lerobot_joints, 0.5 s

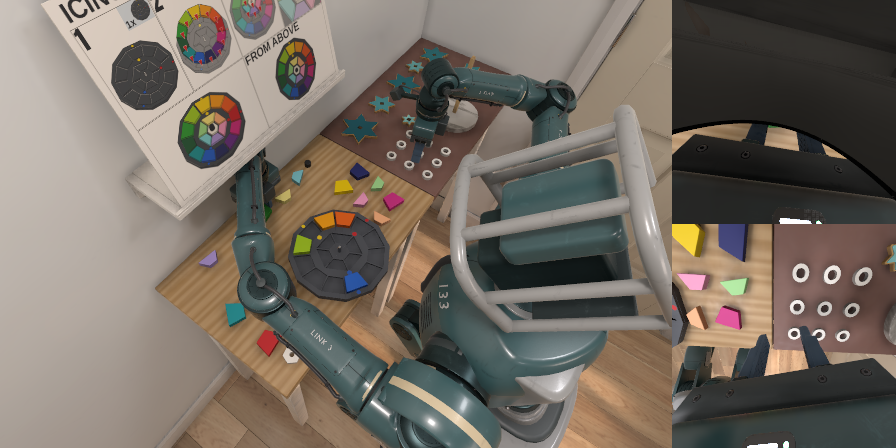R joints 94 75 -73 121 -78 107 -148, 354 -321 97, 1 1 -100, 28 -96 0, 43. L joints 90 0 -82 45 84 -95 43, 587 9 19, 0 -1 -100, -3 -100 1, 34. Torso joints 243. Base. Camera 123 359 819, 31 -45 -84, -80 -59 2
{"right_j1.pos": 94.3, "right_j2.pos": 74.8, "right_j3.pos": -73.0, "right_j4.pos": 121.4, "right_j5.pos": -77.7, "right_j6.pos": 106.7, "right_j7.pos": -147.8, "right_grip.pos": 39, "left_j1.pos": 89.9, "left_j2.pos": -0.3, "left_j3.pos": -82.0, "left_j4.pos": 44.8, "left_j5.pos": 84.5, "left_j6.pos": -94.9, "left_j7.pos": 43.4, "left_grip.pos": 31, "t1.pos": 243.4, "forward.pos": 0.0, "left.pos": 0.0, "turn_left.pos": 0.0}

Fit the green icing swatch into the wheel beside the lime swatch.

{"right_j1.pos": 94.2, "right_j2.pos": 74.8, "right_j3.pos": -73.1, "right_j4.pos": 121.5, "right_j5.pos": -77.8, "right_j6.pos": 106.6, "right_j7.pos": -147.8, "right_grip.pos": 39, "left_j1.pos": 90.7, "left_j2.pos": 2.0, "left_j3.pos": -82.0, "left_j4.pos": 49.4, "left_j5.pos": 85.5, "left_j6.pos": -95.9, "left_j7.pos": 44.8, "left_grip.pos": 27, "t1.pos": 244.4, "forward.pos": 0.0, "left.pos": 0.0, "turn_left.pos": 0.0}
